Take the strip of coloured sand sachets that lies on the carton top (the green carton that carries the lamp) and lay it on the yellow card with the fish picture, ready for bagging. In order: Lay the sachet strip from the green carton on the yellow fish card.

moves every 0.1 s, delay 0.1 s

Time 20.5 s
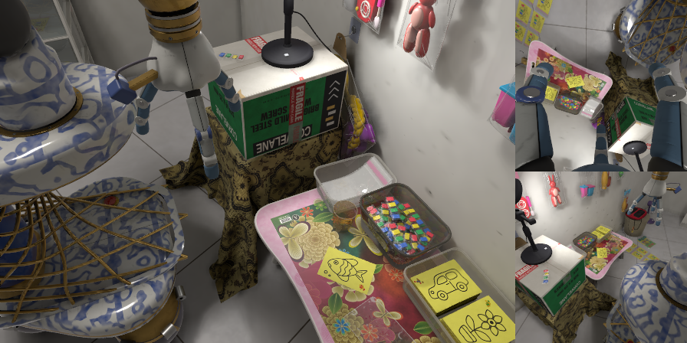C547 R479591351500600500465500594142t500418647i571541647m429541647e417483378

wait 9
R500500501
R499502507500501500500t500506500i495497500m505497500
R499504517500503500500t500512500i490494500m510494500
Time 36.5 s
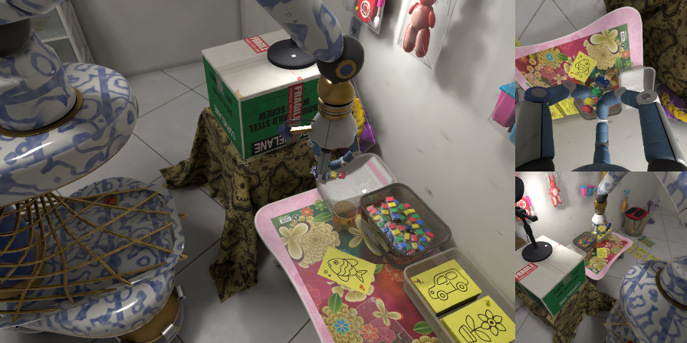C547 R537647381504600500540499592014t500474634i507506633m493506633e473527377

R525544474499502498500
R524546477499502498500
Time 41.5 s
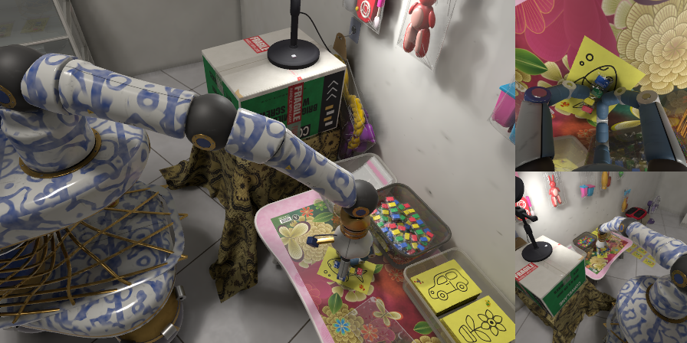C547 R553711365507600499544498590014t500474634i507506633m493506633e480605371

Rt500496499i519508501m481508501
Ri515507500m484508500
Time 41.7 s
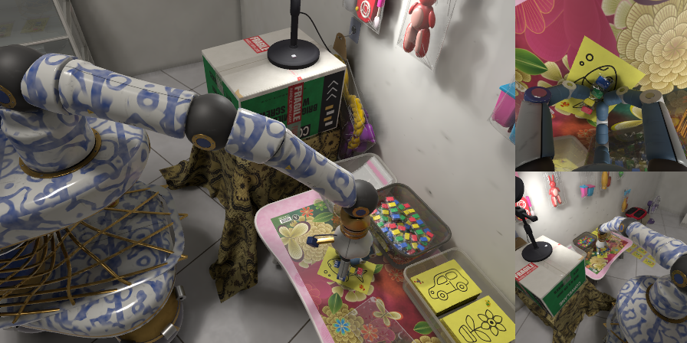C547 R553711365507600499544498590026t500473634i516510632m484510632e480605371

Ri507504500m493504500
R500498500
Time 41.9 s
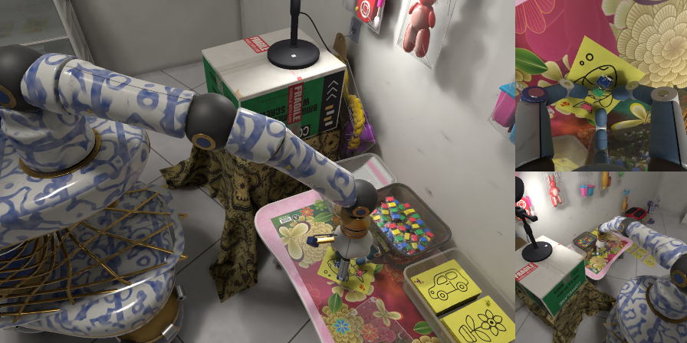C547 R553711365507600499544498590042t500470633i525514632m475514632e480605371

R500493500
R498484500
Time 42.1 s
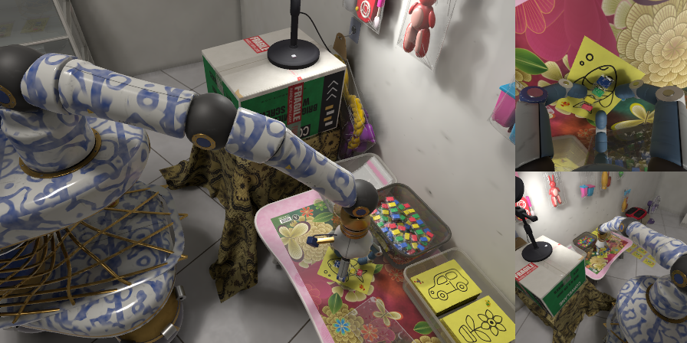C547 R553710365507600499544498590044t500470633i526515632m474515633e480603371

R495472500
R492461501
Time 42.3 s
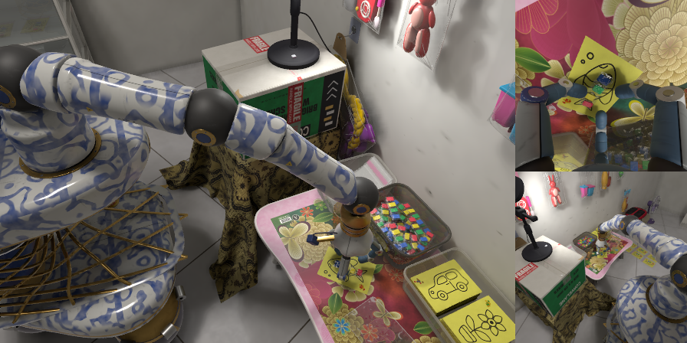C547 R552708365507600499544498590044t500470633i526515632m474515633e481600371

R489454502
R487457502
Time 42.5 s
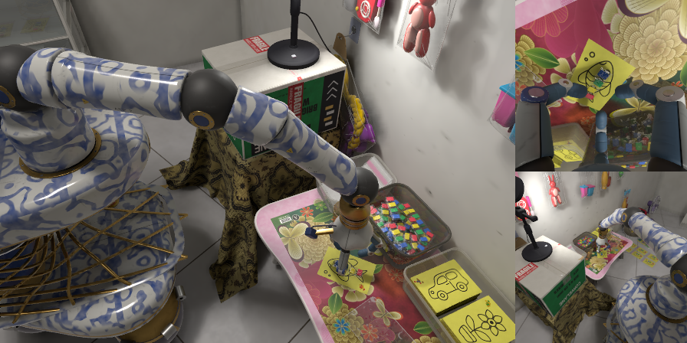C547 R550698366507600499544498590044t500470633i526515632m474515633e480583369

R488465501
R492478500
